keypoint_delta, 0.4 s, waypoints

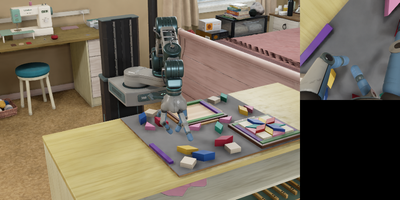R 77 753 1495, 0 100 1, 88 0 47, 12, tips 0 -16 158, 124 0 138, 0 16 158, -124 0 138. Base. Camera 825, -1 38 92, 100 3 0

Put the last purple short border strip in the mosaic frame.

R445505411497501496505501500t500500500i500500500m500500500r500500500 B500500500
